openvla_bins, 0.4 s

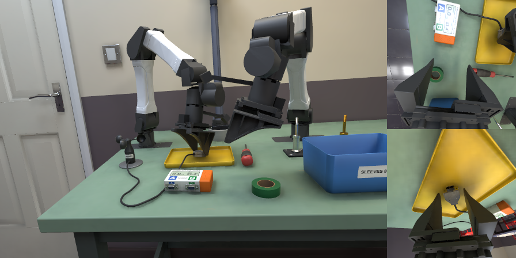R 26 71 762, -8 100 3, 64 7 -77, 52. L 85 12 550, -24 93 27, 21 -22 95, 75. Camera 264, -7 -97 -22

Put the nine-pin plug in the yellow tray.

126 115 126 130 127 130 178 128 128 128 128 128 128 255
